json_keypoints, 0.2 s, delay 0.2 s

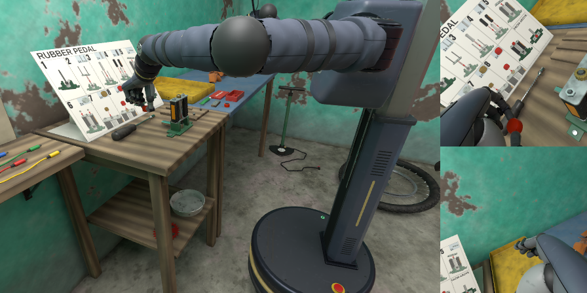R 511 -286 1089, 65 50 -57, 64 -76 7, 96, tips 15 -12 123, 21 106 124, 4 106 125, -13 107 122, -28 104 102. L 644 175 901, 0 0 -100, -82 57 0, 9, tips 17 -30 107, 18 -63 108, 6 -45 63, -10 -42 56, -22 -41 51. Base. Camera 271 870 1190, 16 -86 -48, -98 -20 3
{"right": {"points": [432.8, -345.7, 1157.7, 474.1, -241.8, 1085.2, 548.6, -330.3, 1093.5], "thumb": [14.9, -12.0, 123.1], "index": [21.1, 105.7, 124.2], "middle": [3.9, 106.3, 125.3], "ring": [-12.5, 106.7, 121.6], "little": [-28.2, 104.4, 102.2]}, "left": {"points": [643.7, 174.4, 1020.7, 632.0, 183.1, 900.7, 655.7, 166.5, 900.6], "thumb": [17.4, -29.8, 106.6], "index": [17.8, -62.7, 108.4], "middle": [6.4, -44.8, 63.0], "ring": [-10.3, -41.9, 56.3], "little": [-21.7, -41.4, 50.9]}, "base": [0.0, 0.0, 0.000]}

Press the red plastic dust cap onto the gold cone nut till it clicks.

{"right": {"points": [433.1, -345.8, 1157.5, 474.4, -241.9, 1085.0, 548.8, -330.5, 1093.2]}, "left": {"points": [598.6, 110.0, 1065.4, 589.1, 115.1, 945.4, 607.0, 106.2, 945.3], "thumb": [18.4, -44.5, 98.8], "index": [20.7, -47.2, 99.9], "ring": [-10.5, -42.1, 56.2], "little": [-21.6, -42.2, 51.0]}, "base": [0.2, -0.1, 0.000]}
